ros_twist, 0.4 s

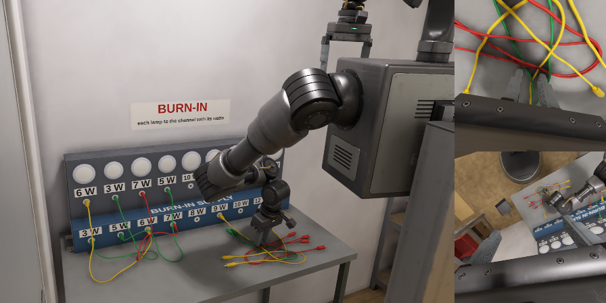R 312 48 635, 0 0 -100, 0 100 0, 110. L 413 206 25, 18 10 -98, -45 89 0, 28. Base. Camera -603 600 712, 92 -23 -32, -23 -97 5

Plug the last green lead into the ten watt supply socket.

right_twist: {linear: {x: 0.000, y: 0.000, z: 0.000}, angular: {x: 0.00, y: 0.00, z: 0.00}}
right_gripper: {position: 0.110}
left_twist: {linear: {x: 0.000, y: -0.001, z: 0.001}, angular: {x: 0.00, y: 0.00, z: 0.00}}
left_gripper: {position: 0.028}
cmd_vel: {linear: {x: 0.000, y: 0.000}, angular: {z: 0.000}}
